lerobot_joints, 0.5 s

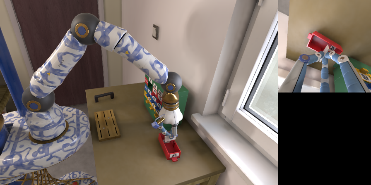R joints 12 33 -14 93 11 48 -116, 549 -194 81, 11 -4 -99, 7 100 -3, 0, tips 0 -9 147, 6 4 146, -5 4 146. Torso joints 515. Base. Camera 242 -649 619, 28 80 -53, 95 -31 4
{"j1.pos": 11.6, "j2.pos": 33.2, "j3.pos": -14.0, "j4.pos": 93.0, "j5.pos": 10.8, "j6.pos": 48.2, "j7.pos": -115.6, "grip.pos": 0, "thumb_x.pos": 0.0, "thumb_y.pos": -9.3, "thumb_z.pos": 146.5, "index_x.pos": 5.9, "index_y.pos": 4.1, "index_z.pos": 146.2, "middle_x.pos": -5.0, "middle_y.pos": 4.2, "middle_z.pos": 146.4, "t1.pos": 514.6, "forward.pos": 0.0, "left.pos": 0.0, "turn_left.pos": 0.0}

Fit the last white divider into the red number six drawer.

{"j1.pos": 12.9, "j2.pos": 33.7, "j3.pos": -13.2, "j4.pos": 93.4, "j5.pos": 12.4, "j6.pos": 47.5, "j7.pos": -116.2, "grip.pos": 5, "thumb_x.pos": 0.0, "thumb_y.pos": 6.6, "thumb_z.pos": 137.2, "index_x.pos": -11.9, "index_y.pos": -6.8, "index_z.pos": 133.3, "middle_x.pos": 12.5, "middle_y.pos": -7.6, "middle_z.pos": 133.2, "t1.pos": 514.6, "forward.pos": 0.0, "left.pos": 0.0, "turn_left.pos": 0.0}
